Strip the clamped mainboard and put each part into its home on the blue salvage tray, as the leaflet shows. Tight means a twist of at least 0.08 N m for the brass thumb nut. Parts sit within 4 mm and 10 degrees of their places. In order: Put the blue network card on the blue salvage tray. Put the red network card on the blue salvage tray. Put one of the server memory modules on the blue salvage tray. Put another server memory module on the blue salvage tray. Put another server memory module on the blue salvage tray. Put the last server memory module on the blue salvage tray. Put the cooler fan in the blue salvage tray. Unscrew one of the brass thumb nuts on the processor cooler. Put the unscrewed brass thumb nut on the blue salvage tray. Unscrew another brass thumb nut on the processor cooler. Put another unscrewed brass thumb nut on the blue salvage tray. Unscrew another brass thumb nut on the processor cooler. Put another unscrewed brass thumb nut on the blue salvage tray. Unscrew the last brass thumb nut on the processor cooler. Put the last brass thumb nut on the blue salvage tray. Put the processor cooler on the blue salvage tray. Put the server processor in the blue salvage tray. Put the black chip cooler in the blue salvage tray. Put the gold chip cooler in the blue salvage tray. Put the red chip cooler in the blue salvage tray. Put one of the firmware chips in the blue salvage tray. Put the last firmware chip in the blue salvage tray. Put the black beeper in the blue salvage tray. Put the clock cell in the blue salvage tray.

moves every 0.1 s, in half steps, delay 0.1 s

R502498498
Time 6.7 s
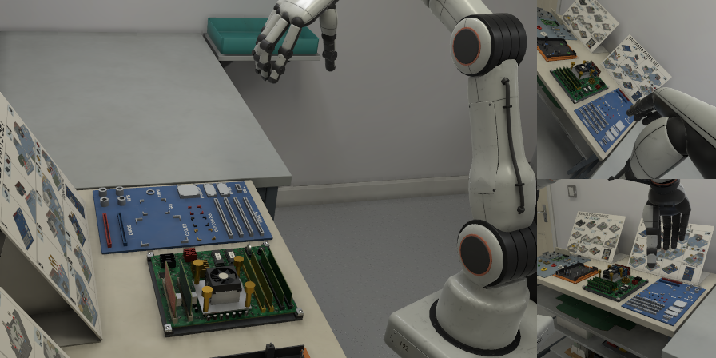C530 R532621590500600500420500439136t521485675i530648677m506649678r482650673l460647646e603578524

B498497500
B491491500
B483481500
B474472500
B468464500
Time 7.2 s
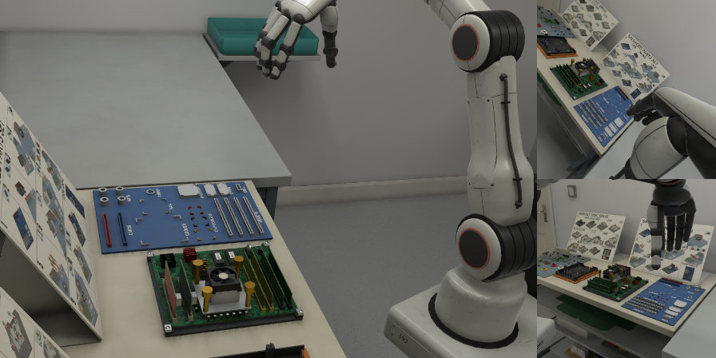C530 R533621597500600501421500439136t521485675i530648677m506649678r482650673l460647646e603578530

B463459500
R500500500 B459455500
B457452499
B457452499
B459454500
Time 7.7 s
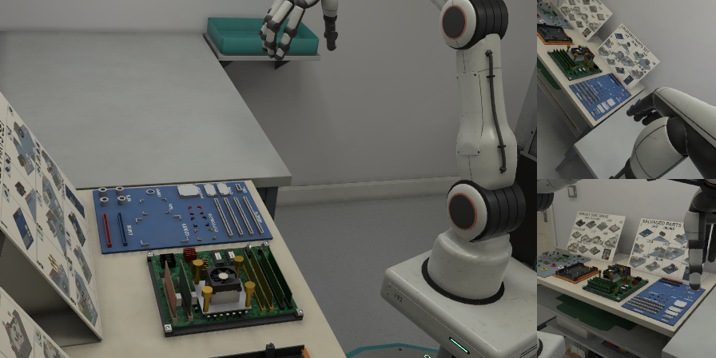C530 R536621629500600500420500439136t521485675i530648677m506649678r482650673l460647646e606578560

B462459500
B467465500
B474472500
B482480500
B491489500
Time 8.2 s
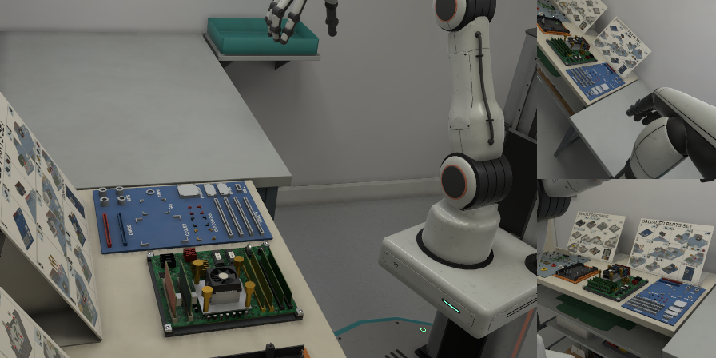C530 R539621655500600500420500440136t521484675i530648677m506649678r482650673l460647646e609578588

hold
hold
hold
hold
hold
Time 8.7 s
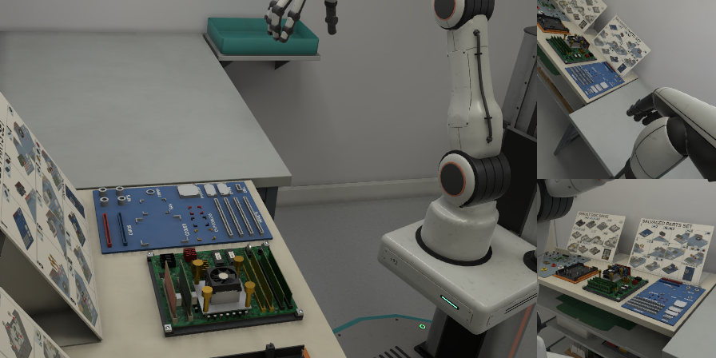C530 R539621657500600500420500439136t521484675i530648677m506649678r482650673l460647646e609578592

hold
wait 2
Ri499500500m500491500r500498500
Ri496500500m500463493r500472500l501489505
Ri493500499m501428466r501427480l505450508
Ri493500499m503427436r503413438l510415480
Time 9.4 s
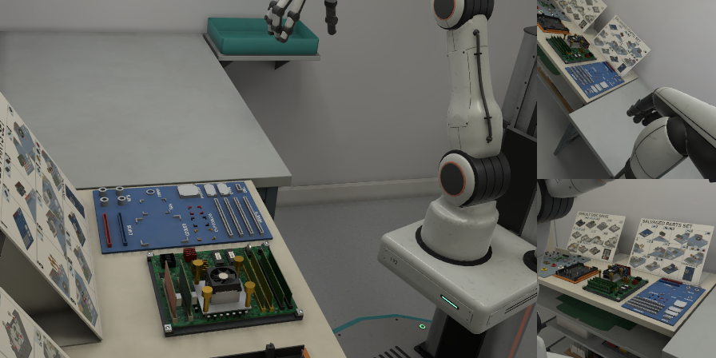C530 R539621657500600500420500439136t521485675i529648677m506635677r482642673l460645647e609578592

Rm503456443r503443427l509424439
Rm502486468r503481450l507463438
Rm500497490l501497463
Rm500499493r500500497l500500490
Rr500501494l501500493
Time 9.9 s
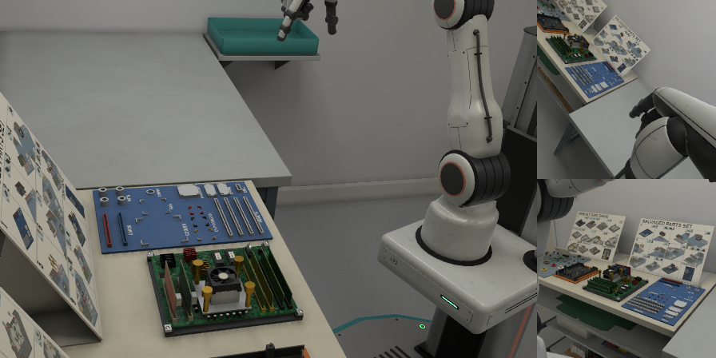C530 R539621657500600500420500440100t521484675i522648676m509562611r486556600l470555591e609578592

R499500494t500502501i500490502
R495504477500502500500t500508501i500485502l500501497
R488510453t500512501i500483501
R483516428500504502500t500514501i500487500
R477522411498506502500i500488500
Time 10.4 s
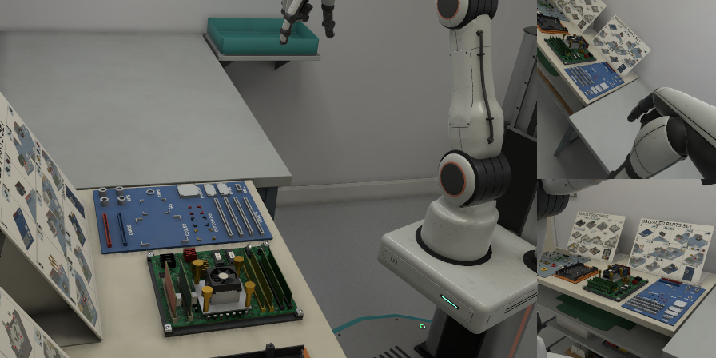C530 R537622653500600500420500440086t521490676i522633678m508562606r486557594l470555585e610577588

R472524396498508502500i500486500
R469528384498508502500t500502498i500487500
R468528378499506504500t500508499i500488500
R468530378499506504500t500511500i500488500
R469530380499508504500t500512500i500488500
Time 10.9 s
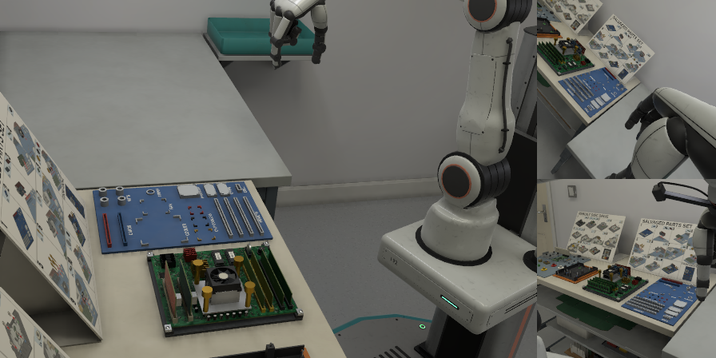C530 R529630625499600499416498445063t522504677i522613678m508562606r486557594l470556585e620571567

R468530378497508505500t500512500i500488500
R468528378497508505500t500511500i500489500
R468530378497508505500t500511500i500489500
R469530380497508505500t500511500i500488500
R469530380497508505500t500511500i500488500
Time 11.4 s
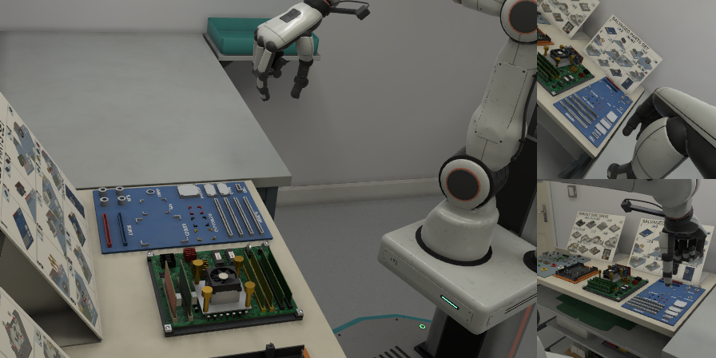C530 R520639592497600498412497452036t522522677i522595678m509562606r486557594l470556585e632570555

R468530378497508505500t500512500i501489500
R468530378497508505500t499512500i500494500
R466530376497508505500t499512500i500497500
R466530378497506507500t500512500i500499500
R469530380497506507500t500512500
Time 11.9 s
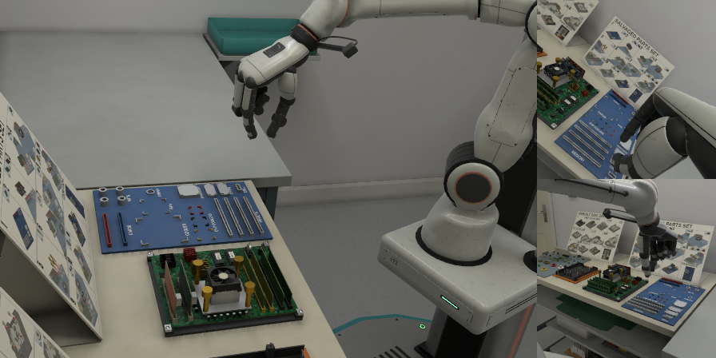C530 R511648560496600498409495459011t521540677i522582678m509562606r486557594l470556585e641571555

R468530378497508505500t500500499i500498500m500500499r500500499l500500499
R466530378497508505500t500498499m500500498r500500498
R468530376495506505500t500503500i500500499m501500500r499500500l500499500
R468530376495506505500t500504500i500499499m500500499r500500499l501500500
R468530376497508505500r500500499l500500499
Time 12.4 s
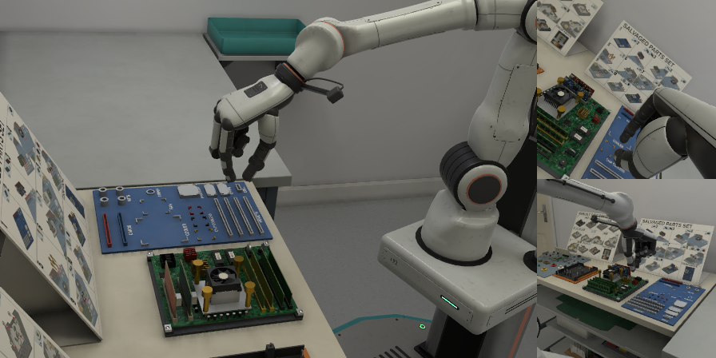C530 R502656528494600498407493465003t521546676i523580678m509562604r486557593l470555584e634570560

R468530376497508505500
R468532376497506505500m500500499r500500499
R468532376497506505500m500500499r500500499
R468532378497506505500m500500499l501500499
R470532388495506505500
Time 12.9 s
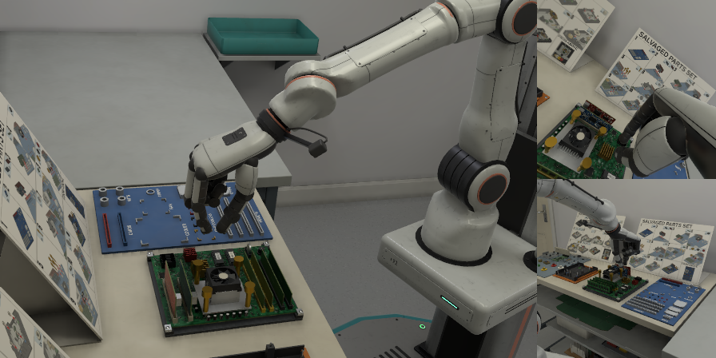C530 R493665496491600498405491472000t521550676i523579677m509562604r486557592l469555583e617571554

R474532405497506505500
R484520442
R494506481
hold
hold
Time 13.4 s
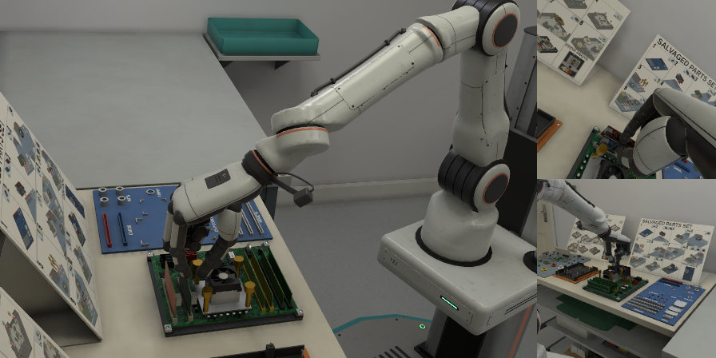C530 R487672475489599497404489476000t521550676i523579677m509562603r486557591l470555582e605574544

R498498502498500500500
hold
R496506503
R491520506502500500500
R489530506
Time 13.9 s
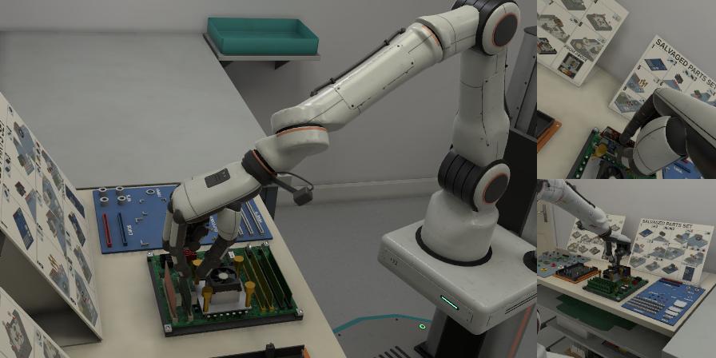C530 R486672476489599496404488476000t521550676i523579677m509562603r486557591l470555582e605574544

R493528506
R498518502
R500506502
hold
hold
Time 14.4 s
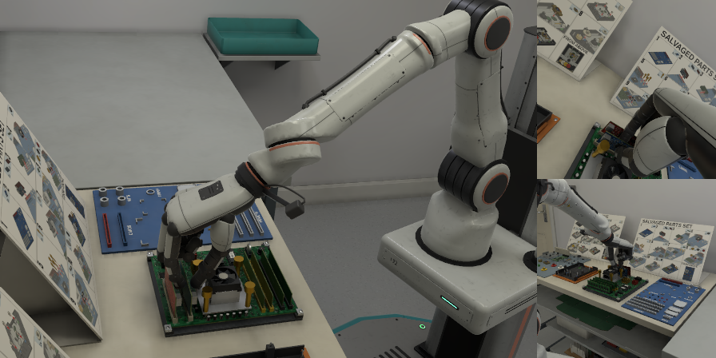C530 R485678477489599497404489476000t521550676i523578677m509562603r486557591l470555582e602575542

hold
hold
R500496502
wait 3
Rt500501501i500501501m500500502r500500502l500500502
Rt500504501i500498501
Ri500497501m500500502l500500502
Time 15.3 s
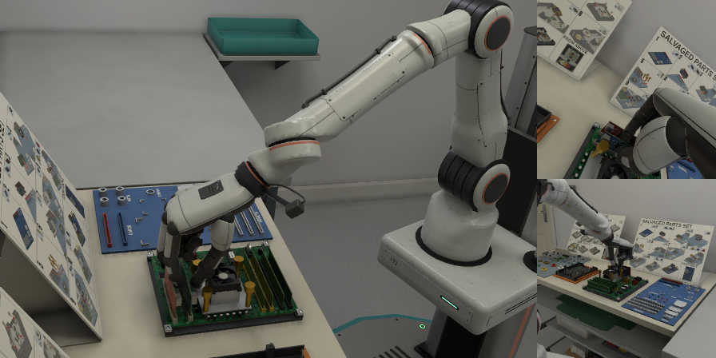C530 R484678477489599497404489476000t521550677i523579678m509562604r486557592l470555583e602575542

Rt500506500i500495500
Rt500506500i501496500
Rt501509497i502491497m500500499
Rt502521491i504478490m500500496r500501496l500501497
Rt504534485i506466483m500500495r500500496l501501496
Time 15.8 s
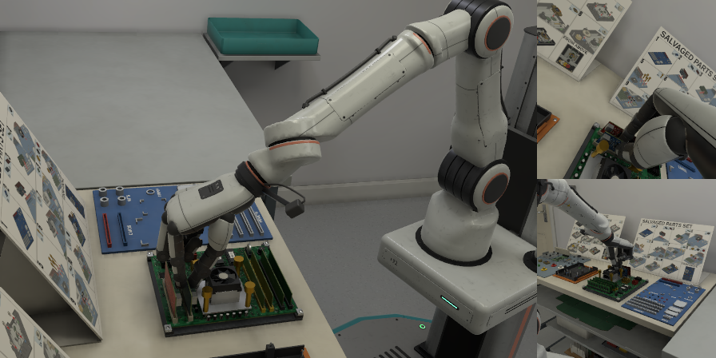C530 R485678477489599497404489476000t521556677i524576679m509562605r486557593l470555584e602575542

Rt504535484i507464482m500500495r500500496
Rm500500496r500500496l501501496
R502496502m500500496r500500496
Rm500500496r500501496l501501497
R502492502m500500496r499501496l500501497
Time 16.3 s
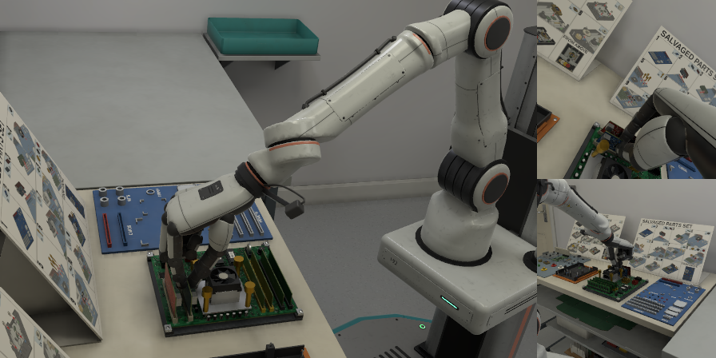C530 R485678477489599497404489476000t521557676i523575678m509562597r486557586l470557578e602575542

R502488502m500500496r499501496l500501497
R500482502i507464482m500500496r499501496l500501497
R500478502m500500496r500501497l500501497
R502468502
R502468502m500502498r500502498
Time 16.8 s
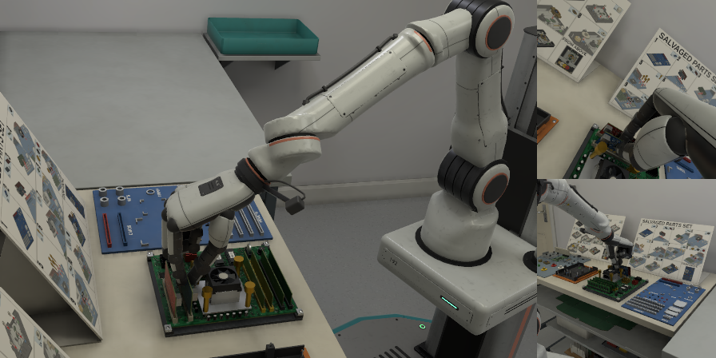C530 R485675477489599497404489476000t521557676i524574678m509562591r486559581l469559573e602575543

R500466500
R500462502
R500468502
R500484502
hold
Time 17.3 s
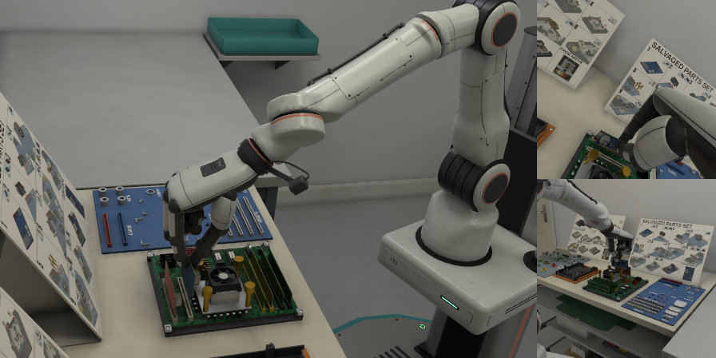C530 R485667477489599497404489476000t521557676i524574678m509564589r486560580l469559573e605574544

R502498502
hold
R494488511502502500500t504528488i505470486m500500499r499501499l500500499
R481468528t504524491i505474489
R464464553502502502500t504521492i504477490
R445480577504502501500t504519493i504480491
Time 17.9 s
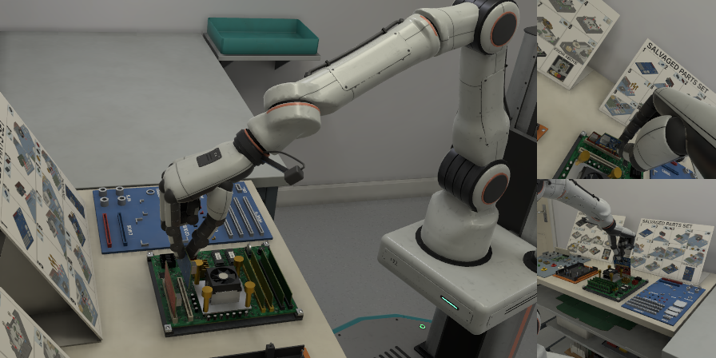C530 R482663481489599499403489476000t521557676i523574678m509564589r485561579l468559572e605574545

R433496590506504499500t503518493i503481492
R428500597506504499500t501517494i498483493
R432498596506504501500t502516494i500483493
R432498596508504500500t503515495i501484494
R434500594508504500500i501484494
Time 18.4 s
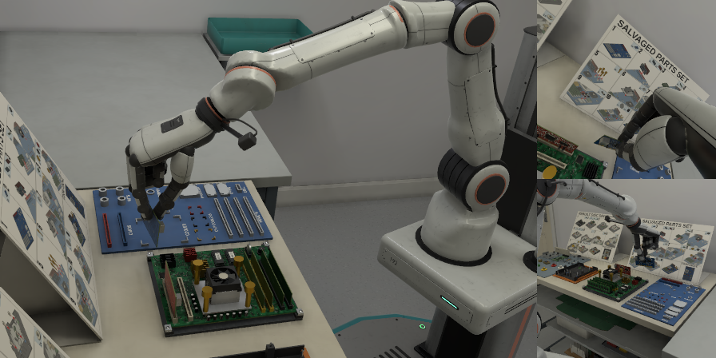C530 R464662505490599504403491479000t522557676i525575678m509564589r485561579l468559572e598576548

R432502594506504501500
R442516582506504501500t503514495i501485494
R456538564
R474556540505502503500
R490560519
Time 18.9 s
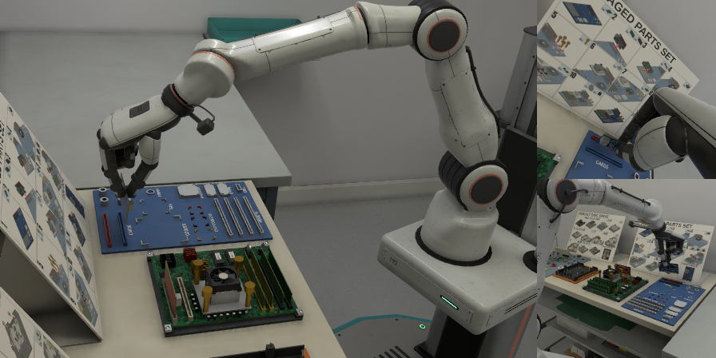C530 R449668527492599509402494481000t521556676i523574678m509564589r485561579l468559572e585581550

R501548504
R504522499500500502500
hold
hold
hold
hold
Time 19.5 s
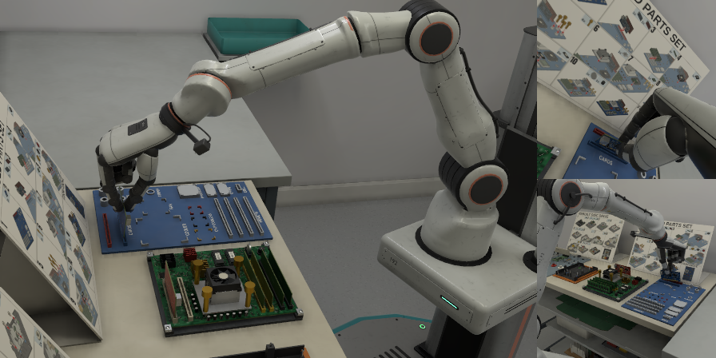C530 R448676528491599510402493481000t521556676i523574678m509564589r485561579l468559572e582582550

hold
R502498498
Rt504515495i502487495
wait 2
R502498500502502498500
R502498500505504493500
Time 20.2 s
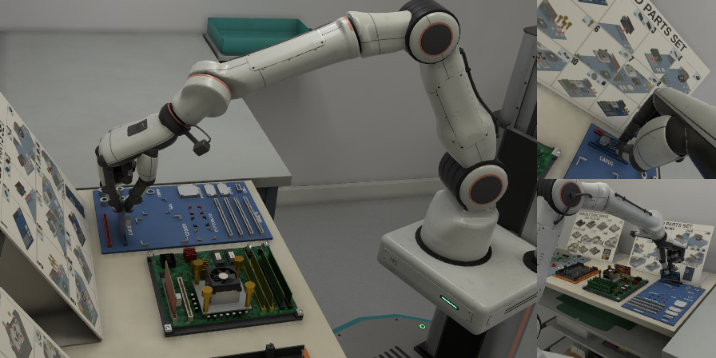C530 R448676528491599510402493481000t521556676i523574678m509564589r485561579l468559572e582582550

R502500498506504491500
R502498498506504491500
R502500498505502493500
R500504498503502495500
R500506498
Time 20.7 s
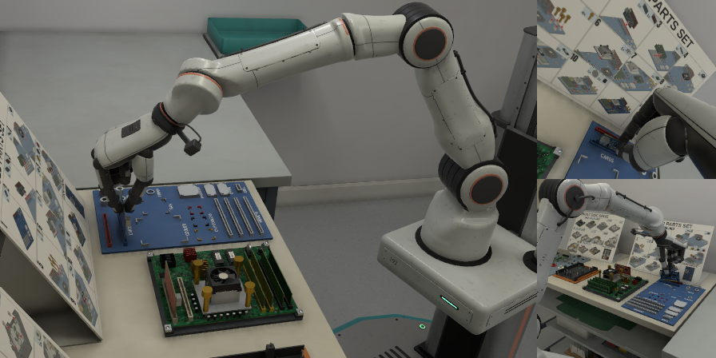C530 R448677528499599514401501484000t521556676i523574678m509564589r485561579l468559572e579584548

R500504498
R502506500496500499500
R502506500494500499500
R502502502496500499500
hold
